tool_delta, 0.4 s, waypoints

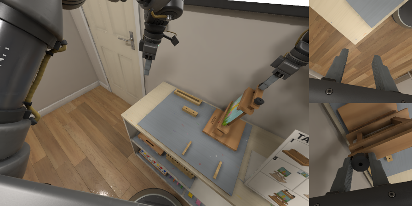R 473 314 400, -14 98 11, -77 -4 -64, 29. L -30 275 462, -19 98 -1, -11 -3 -99, 43. Camera 1381, 0 73 68, 100 0 0

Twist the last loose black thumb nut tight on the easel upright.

R501501500500501545472 L500500500
